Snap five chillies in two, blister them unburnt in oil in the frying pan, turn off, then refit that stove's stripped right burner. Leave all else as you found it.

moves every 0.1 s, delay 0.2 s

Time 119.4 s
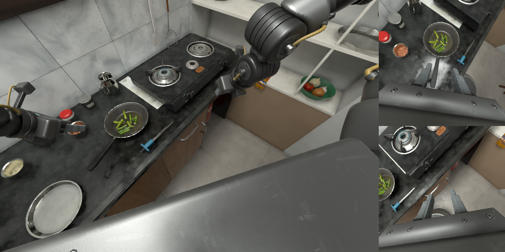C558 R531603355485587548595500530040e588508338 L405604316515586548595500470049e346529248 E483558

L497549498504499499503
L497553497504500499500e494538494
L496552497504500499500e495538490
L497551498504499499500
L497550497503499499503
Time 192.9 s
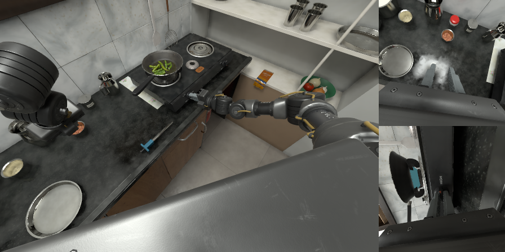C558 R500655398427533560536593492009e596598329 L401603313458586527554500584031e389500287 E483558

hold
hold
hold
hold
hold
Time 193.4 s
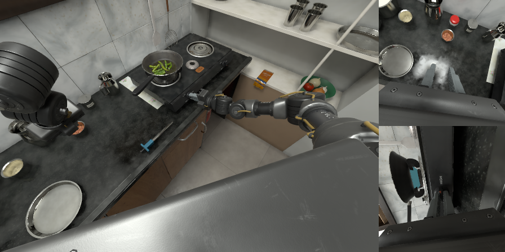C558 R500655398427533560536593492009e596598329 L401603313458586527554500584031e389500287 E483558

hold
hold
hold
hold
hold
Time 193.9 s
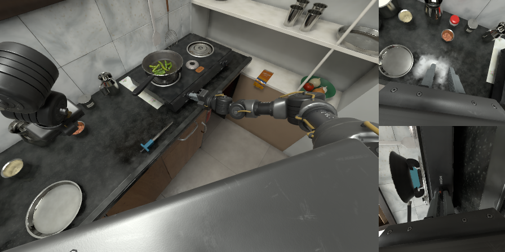C558 R500655398427533560536593492009e596598329 L401603313458586527554500584031e389500287 E483558

hold
hold
hold
hold
hold
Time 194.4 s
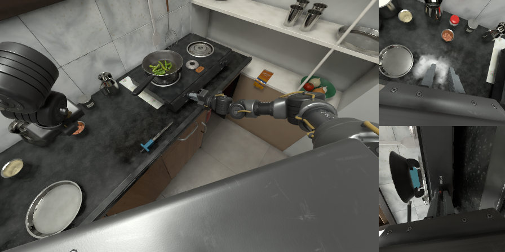C558 R500655398427533560536593492009e596598329 L401603313458586527554500584031e389500287 E483558

hold
hold
hold
hold
hold
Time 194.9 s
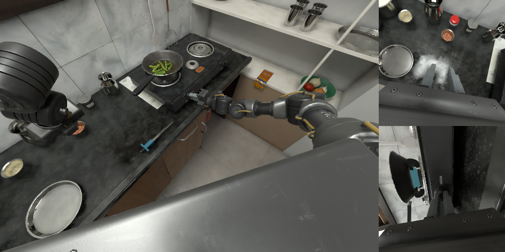C558 R500655398427533560536593492009e596598329 L401603313458586527554500584031e389500287 E483558

hold
hold
hold
hold
hold
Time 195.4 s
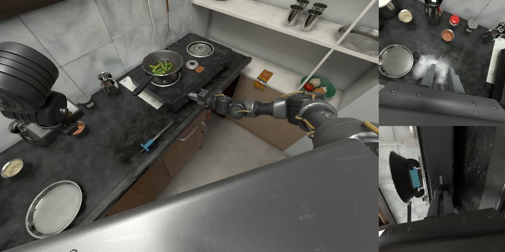C558 R500655398427533560536593492009e596598329 L401603313458586527554500584031e389500287 E483558

hold
hold
hold
hold
hold
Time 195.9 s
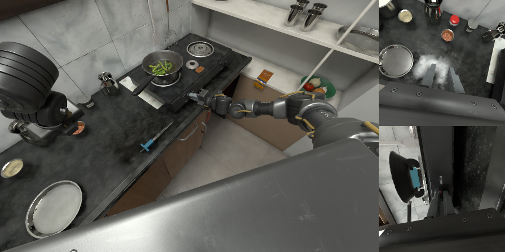C558 R500655398427533560536593492009e596598329 L401603313458586527554500584031e389500287 E483558

hold
hold
hold
hold
hold
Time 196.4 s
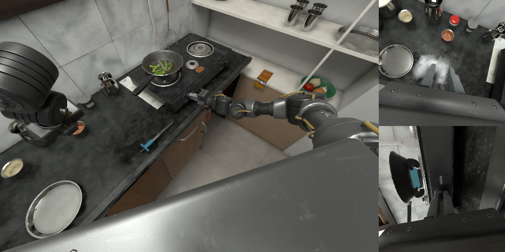C558 R500655398427533560536593492009e596598329 L401603313458586527554500584031e389500287 E483558

hold
hold
hold
hold
hold
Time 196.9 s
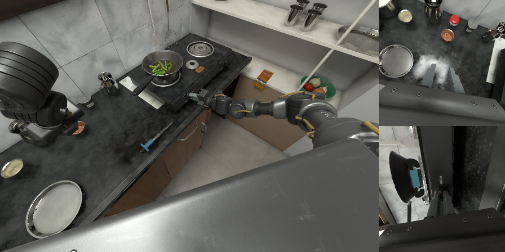C558 R500655398427533560536593492009e596598329 L401603313458586527554500584031e389500287 E483558

hold
hold
hold
hold
hold
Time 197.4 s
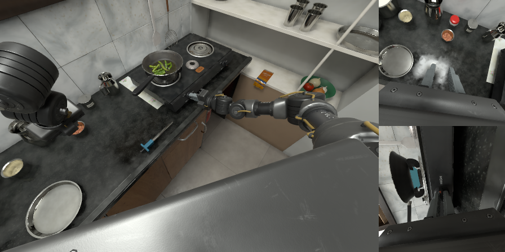C558 R500655398427533560536593492009e596598329 L401603313458586527554500584031e389500287 E483558

hold
hold
hold
hold
hold
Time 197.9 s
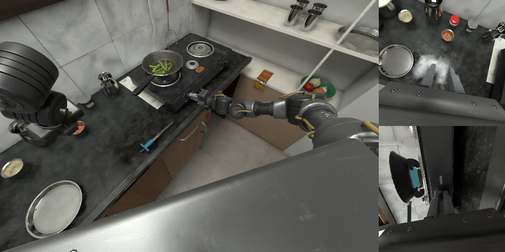C558 R500655398427533560536593492009e596598329 L401603313458586527554500584031e389500287 E483558

hold
hold
hold
hold
hold
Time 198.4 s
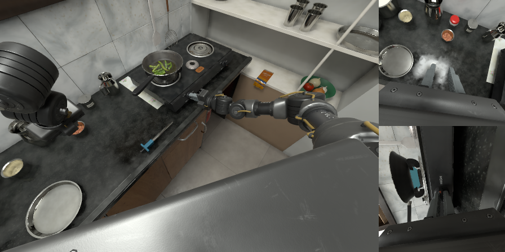C558 R500655398427533560536593492009e596598329 L401603313458586527554500584031e389500287 E483558

hold
hold
hold
hold
hold
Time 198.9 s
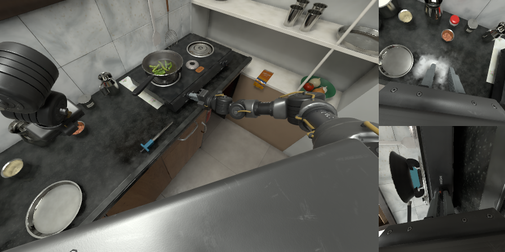C558 R500655398427533560536593492009e596598329 L401603313458586527554500584031e389500287 E483558

hold
hold
hold
hold
hold
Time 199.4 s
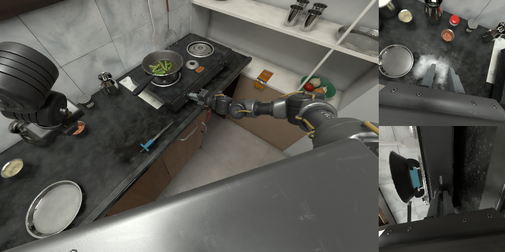C558 R500655398427533560536593492009e596598329 L401603313458586527554500584031e389500287 E483558

hold
hold
hold
hold
hold
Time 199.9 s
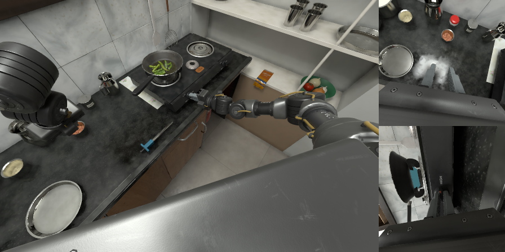C558 R500655398427533560536593492009e596598329 L401603313458586527554500584031e389500287 E483558

hold
hold
hold
hold
hold
